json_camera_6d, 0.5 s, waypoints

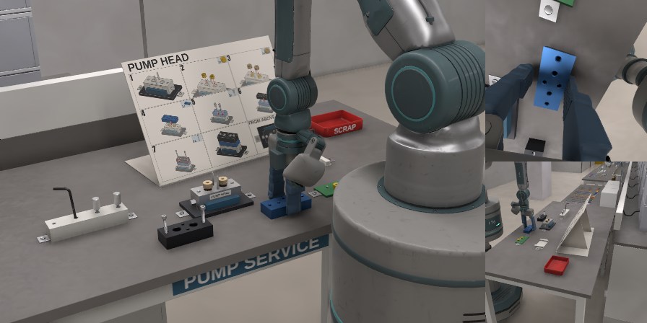R 104 95 1453, 3 92 40, 48 33 -81, 54. Base. Camera 675, -3 -92 -39
{"arm": {"position": [0.104, 0.095, 1.453], "rotation": [0.875, -0.215, 0.433, 0.483, 0.335, -0.809], "gripper": 0.054}, "base": [0.000, 0.000, 0.000]}

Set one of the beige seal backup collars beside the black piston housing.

{"arm": {"position": [0.088, 0.032, 1.428], "rotation": [0.875, -0.219, 0.432, 0.481, 0.289, -0.828], "gripper": 0.038}, "base": [0.000, 0.000, 0.000]}
